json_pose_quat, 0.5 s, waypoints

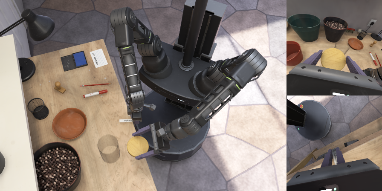R 395 -108 6, 0 0 -100, 86 50 0, 17. L 586 -5 219, 44 -65 -62, -83 -56 0, 92. Camera 938 181 1365, -44 -21 -87, -44 90 1
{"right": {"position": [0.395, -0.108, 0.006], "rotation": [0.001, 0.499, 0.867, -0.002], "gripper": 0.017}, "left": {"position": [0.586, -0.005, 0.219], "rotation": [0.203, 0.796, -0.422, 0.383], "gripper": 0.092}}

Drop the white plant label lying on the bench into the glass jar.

{"right": {"position": [0.472, -0.154, 0.076], "rotation": [-0.037, 0.558, 0.827, 0.058], "gripper": 0.014}, "left": {"position": [0.586, -0.006, 0.219], "gripper": 0.082}}
